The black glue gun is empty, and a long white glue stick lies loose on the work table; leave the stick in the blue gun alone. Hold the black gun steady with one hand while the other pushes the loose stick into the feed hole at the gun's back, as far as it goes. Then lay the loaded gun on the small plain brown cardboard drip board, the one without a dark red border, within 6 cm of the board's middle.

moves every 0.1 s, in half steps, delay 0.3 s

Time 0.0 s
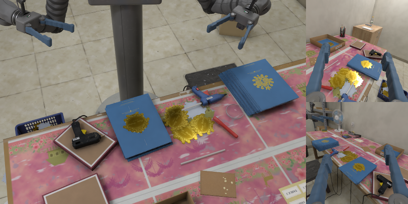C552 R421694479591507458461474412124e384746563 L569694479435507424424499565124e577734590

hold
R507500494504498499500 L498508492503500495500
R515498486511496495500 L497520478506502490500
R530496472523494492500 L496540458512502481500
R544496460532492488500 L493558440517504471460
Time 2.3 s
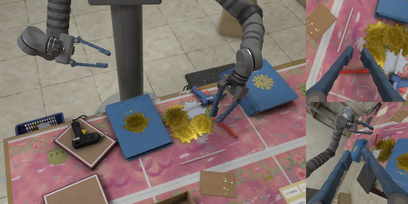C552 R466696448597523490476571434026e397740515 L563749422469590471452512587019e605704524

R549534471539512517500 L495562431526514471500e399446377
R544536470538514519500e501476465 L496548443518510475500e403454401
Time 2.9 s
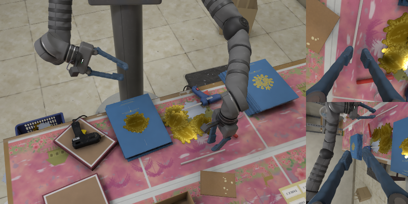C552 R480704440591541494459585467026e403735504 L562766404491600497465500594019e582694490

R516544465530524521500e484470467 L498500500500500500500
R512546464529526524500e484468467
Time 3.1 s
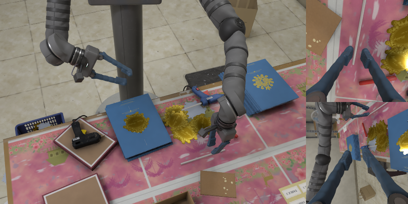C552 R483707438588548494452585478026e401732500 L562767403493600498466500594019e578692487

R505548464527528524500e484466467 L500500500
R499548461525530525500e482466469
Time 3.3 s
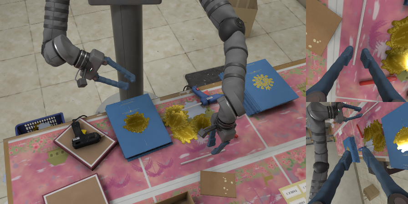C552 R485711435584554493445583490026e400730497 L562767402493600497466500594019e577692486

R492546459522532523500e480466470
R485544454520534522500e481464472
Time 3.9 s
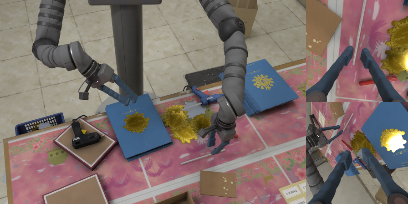C552 R485724424568573487431568525026e396721488 L562767402493600498466500594019e577692486

R451534444509540518500e467452473
R447532443509540518500e467448473
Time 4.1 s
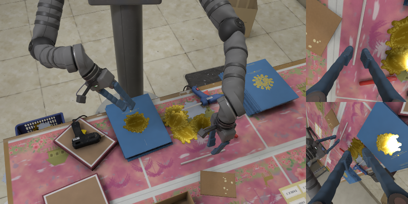C552 R482727420561577483431563535026e394718486 L562767402493600498466500594019e577692486

R444532442507542519500e470446472
R442530442507542519500e477444473
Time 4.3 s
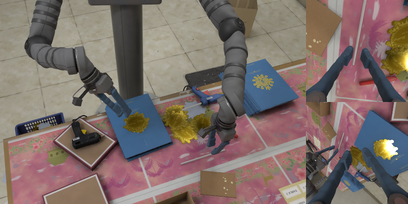C552 R479730416556580480431558543026e391714484 L562767402493600498466500594019e577692486

R448526449506538517500e484448475
R457522459505530513500e488454478
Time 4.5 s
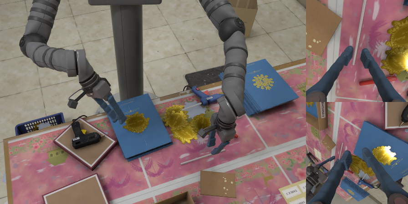C552 R473733410547585475435552555026e388710482 L562767402493600498466500594019e577692486

R473514474502520510500e494468485
Re496482493
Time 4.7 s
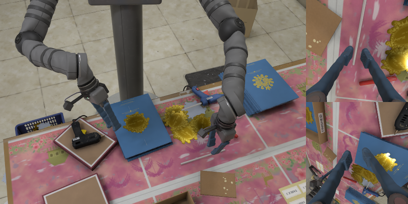C552 R469736405538588471440547565026e386705479 L562767402493600498466500594019e577692486

R495502495
hold
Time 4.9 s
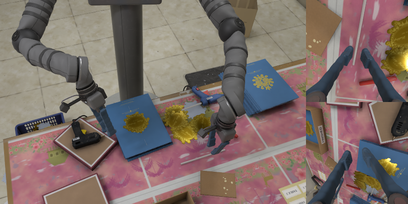C552 R466738402533589470443545569026e385701477 L562767402493600498466500594019e577692486

hold
L500502500
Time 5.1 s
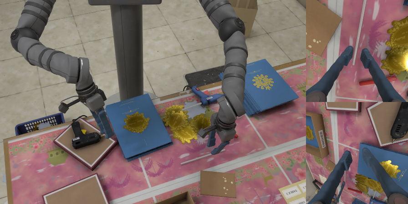C552 R464738400530590469445543572026e385698476 L562767402493600498466500594019e577692486

L500510500
L498522500
L496538499
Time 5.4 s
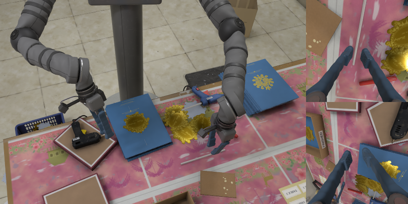C552 R464739400530590469445543572026e385698476 L562767402493600498466500594019e577692486

L495550497
L495548497
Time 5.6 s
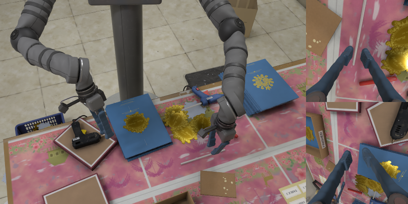C552 R464739400530590469445543572026e385698476 L562767402493600498466500594019e577692486

L496538499
L498524500
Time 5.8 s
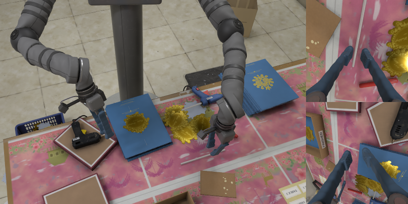C552 R464739400530590469445543572026e385698476 L561769403493600498466500594019e576693486

L500514500
L500510500500502500491
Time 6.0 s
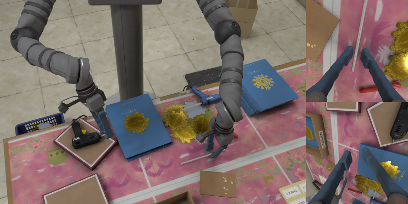C552 R464739400530590469445543572026e385698476 L561774402493600498466500594019e573695485

L500510500500502500491
L500510500500502500491
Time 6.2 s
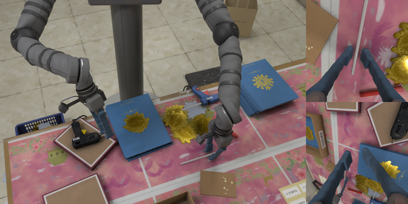C552 R464739400530590469445543572026e385698476 L561777402493600498466500594019e572696485

hold
hold
L498508500500500500494
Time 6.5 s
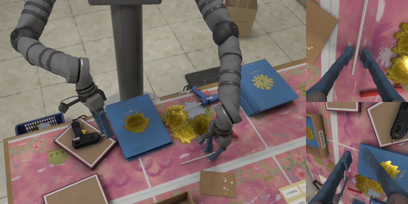C552 R464738400530590469445543572026e385698476 L561777402493600498466500594019e572696485

hold
hold
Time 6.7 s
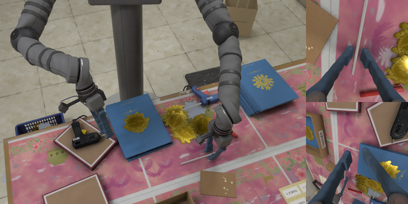C552 R464738400530590469445543572026e385698476 L561777402493600498467500594012e572696485

hold
L499506502500500500497
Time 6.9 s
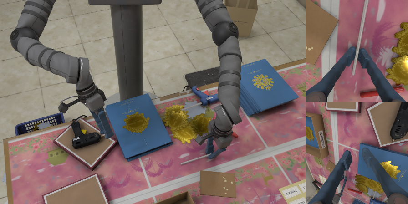C552 R464738400530590469445543572026e385698476 L561777402494600498467500594005e572696485

hold
hold
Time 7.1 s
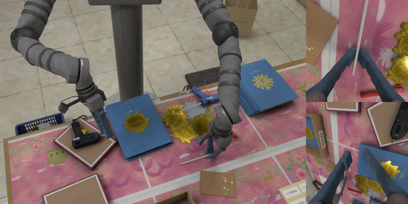C552 R464739400530590469445543572026e385698476 L561777402494600498467500594005e572696485

hold
R516502498e506490492 L499498502
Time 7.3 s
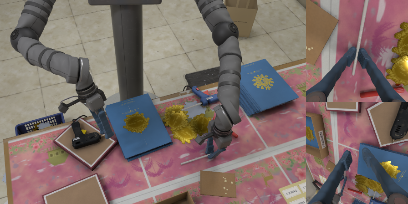C552 R464739400530590469445543572026e385698476 L561777402494600498467500594005e572696485

R533504500e515482486 L499486502
R560506500e531472476 L498464500
R581508501e546466470 L496442499500498502500
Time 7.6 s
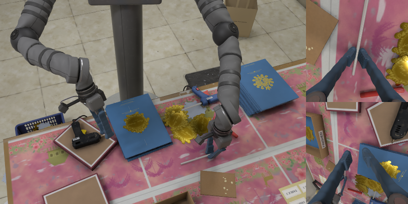C552 R464739400530590469445543572026e385698476 L561777402494600497467500594005e572696485

R595510499e560468469 L480432501501498504500
R599512500e569470470 L462434503500496508500
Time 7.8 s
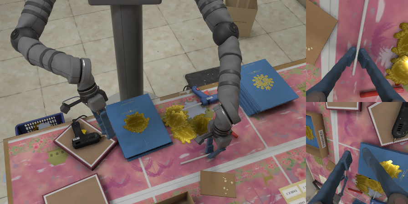C552 R466739400530590469445543572026e386697475 L560777402494600498467500594005e573696485

R597512501e574474475 L433446504499494513500
R595510499 L415458507500492515500
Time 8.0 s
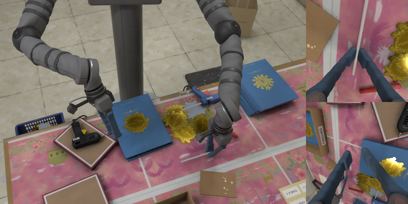C552 R473740400530590469445543572026e389694473 L560772402494600497466500594005e574694486

R578508499 L399468507500490516500
R560506501 L389472509500490518500
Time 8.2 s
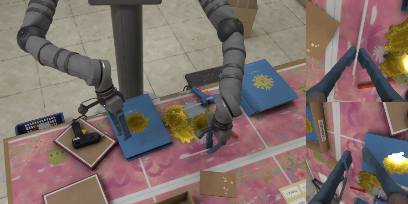C552 R481741400530590469445543572026e395691470 L557766402492600497465500594005e577692486

R533504500 L387472510499490519500e482522500
R516502500 L385472508499490519500e477526500
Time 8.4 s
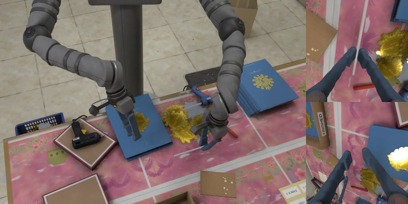C552 R488742400529590469445543572026e402690468 L553763403489599497464499593005e577692486

L385472508499488519500
L389474509499488519500
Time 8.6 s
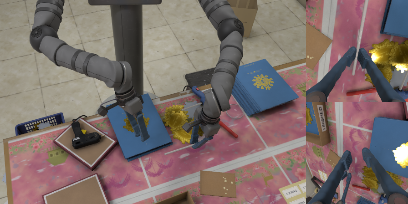C552 R495742400530590469445543572026e408689468 L543760403484599496461497592005e576693486

L409478506498490517500
L431484505499494513500
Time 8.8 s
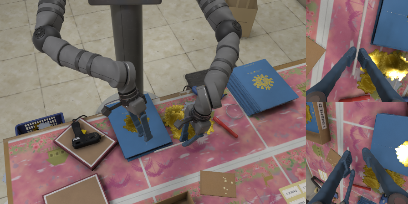C552 R498743400530590469445543572026e409689467 L533758404479598495458496591005e574695486

L459490502
hold
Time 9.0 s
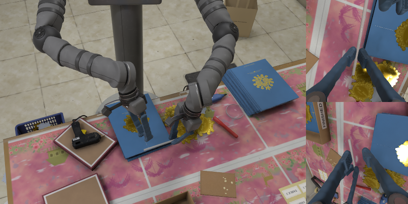C552 R498743400530590469445543572026e409689468 L521755405473596493455493589005e572697486

hold
hold
